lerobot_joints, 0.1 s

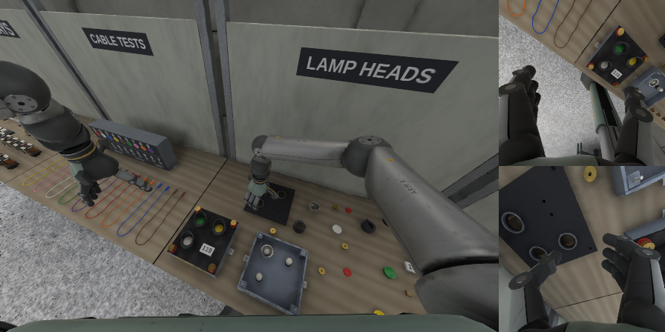R joints 82 12 -104 75 -73 -4 16, 555 -45 137, -1 0 -100, -74 67 0, 63, tips 0 -41 145, 23 39 147, 0 39 146, -23 39 147. L joints 149 63 -142 121 -81 22 -122, 427 382 389, -1 0 -100, 17 -98 0, 126, tips 0 76 145, 23 -74 147, 0 -74 147, -23 -74 147. Torso joints 924. Base. Camera 140 2 801, 69 -1 -73, -1 -100 0
{"right_j1.pos": 82.0, "right_j2.pos": 12.0, "right_j3.pos": -103.8, "right_j4.pos": 75.4, "right_j5.pos": -73.2, "right_j6.pos": -3.8, "right_j7.pos": 16.0, "right_grip.pos": 50, "right_thumb_x.pos": 0.0, "right_thumb_y.pos": -40.9, "right_thumb_z.pos": 144.8, "right_index_x.pos": 23.0, "right_index_y.pos": 38.6, "right_index_z.pos": 146.7, "right_middle_x.pos": 0.0, "right_middle_y.pos": 39.4, "right_middle_z.pos": 146.5, "right_ring_x.pos": -23.0, "right_ring_y.pos": 38.7, "right_ring_z.pos": 146.8, "left_j1.pos": 149.3, "left_j2.pos": 63.3, "left_j3.pos": -142.1, "left_j4.pos": 121.1, "left_j5.pos": -81.3, "left_j6.pos": 21.7, "left_j7.pos": -121.9, "left_grip.pos": 100, "left_thumb_x.pos": 0.0, "left_thumb_y.pos": 75.7, "left_thumb_z.pos": 144.9, "left_index_x.pos": 23.0, "left_index_y.pos": -74.0, "left_index_z.pos": 146.6, "left_middle_x.pos": 0.0, "left_middle_y.pos": -74.0, "left_middle_z.pos": 146.6, "left_ring_x.pos": -23.0, "left_ring_y.pos": -74.0, "left_ring_z.pos": 146.6, "t1.pos": 924.5, "forward.pos": 0.0, "left.pos": 0.0, "turn_left.pos": 0.0}

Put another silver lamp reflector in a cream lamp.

{"right_j1.pos": 82.1, "right_j2.pos": 12.3, "right_j3.pos": -103.7, "right_j4.pos": 76.3, "right_j5.pos": -73.3, "right_j6.pos": -4.1, "right_j7.pos": 16.6, "right_grip.pos": 49, "right_thumb_x.pos": 0.0, "right_thumb_y.pos": -40.5, "right_thumb_z.pos": 144.8, "right_index_x.pos": 23.0, "right_index_y.pos": 38.3, "right_index_z.pos": 146.7, "right_middle_x.pos": 0.0, "right_middle_y.pos": 40.1, "right_middle_z.pos": 146.4, "right_ring_x.pos": -23.0, "right_ring_y.pos": 39.1, "right_ring_z.pos": 146.8, "left_j1.pos": 149.9, "left_j2.pos": 63.8, "left_j3.pos": -142.1, "left_j4.pos": 121.7, "left_j5.pos": -81.7, "left_j6.pos": 21.6, "left_j7.pos": -121.8, "left_grip.pos": 100, "left_thumb_x.pos": 0.0, "left_thumb_y.pos": 75.7, "left_thumb_z.pos": 144.9, "left_index_x.pos": 23.0, "left_index_y.pos": -74.0, "left_index_z.pos": 146.6, "left_middle_x.pos": 0.0, "left_middle_y.pos": -74.0, "left_middle_z.pos": 146.6, "left_ring_x.pos": -23.0, "left_ring_y.pos": -74.0, "left_ring_z.pos": 146.6, "t1.pos": 924.5, "forward.pos": 17.0, "left.pos": -2.3, "turn_left.pos": 0.6}
